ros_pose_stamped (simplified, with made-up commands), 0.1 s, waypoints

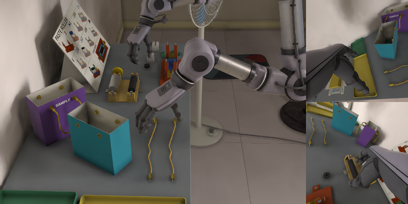R 342 -310 142, -10 13 -99, 86 52 -1, 58, tips 15 10 125, 24 83 125, 5 84 125, -11 40 66, -27 38 60. L 400 320 287, 0 0 -100, -100 0 0, 96, tips 15 12 123, 26 -105 124, 5 -106 125, -16 -106 122, -40 -102 103. Base. Camera 591 1290 1041, -14 -81 -57, -98 20 -3
right_pose: {position: {x: 0.3420, y: -0.3098, z: 0.1416}, orientation: {x: -0.490, y: -0.868, z: -0.035, w: 0.074}}
right_gripper: {position: 0.0582}
right_thumb: {thumb_x: 0.0150, thumb_y: 0.0102, thumb_z: 0.1246}
right_index: {index_x: 0.0238, index_y: 0.0833, index_z: 0.1251}
right_middle: {middle_x: 0.0050, middle_y: 0.0836, middle_z: 0.1249}
right_ring: {ring_x: -0.0113, ring_y: 0.0400, ring_z: 0.0659}
right_little: {little_x: -0.0271, little_y: 0.0378, little_z: 0.0597}
left_pose: {position: {x: 0.4002, y: 0.3204, z: 0.2868}, orientation: {x: 0.708, y: -0.706, z: 0.000, w: 0.000}}
left_gripper: {position: 0.0960}
left_thumb: {thumb_x: 0.0150, thumb_y: 0.0120, thumb_z: 0.1231}
left_index: {index_x: 0.0259, index_y: -0.1054, index_z: 0.1244}
left_middle: {middle_x: 0.0050, middle_y: -0.1062, middle_z: 0.1253}
left_ring: {ring_x: -0.0161, ring_y: -0.1063, ring_z: 0.1217}
left_little: {little_x: -0.0397, little_y: -0.1020, little_z: 0.1032}
base: {forward: 0.0000, left: 0.0000, turn_left: 0.000}

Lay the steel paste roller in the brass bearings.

right_pose: {position: {x: 0.3672, y: -0.3099, z: 0.1344}, orientation: {x: -0.558, y: -0.828, z: -0.027, w: 0.058}}
right_gripper: {position: 0.0587}
right_thumb: {thumb_x: 0.0152, thumb_y: 0.0106, thumb_z: 0.1245}
right_index: {index_x: 0.0238, index_y: 0.0828, index_z: 0.1251}
right_middle: {middle_x: 0.0050, middle_y: 0.0838, middle_z: 0.1250}
right_ring: {ring_x: -0.0116, ring_y: 0.0406, ring_z: 0.0650}
right_little: {little_x: -0.0275, little_y: 0.0382, little_z: 0.0584}
left_pose: {position: {x: 0.4000, y: 0.3204, z: 0.2873}, orientation: {x: 0.707, y: -0.707, z: 0.000, w: 0.000}}
base: {forward: -0.0002, left: -0.0003, turn_left: 0.000}
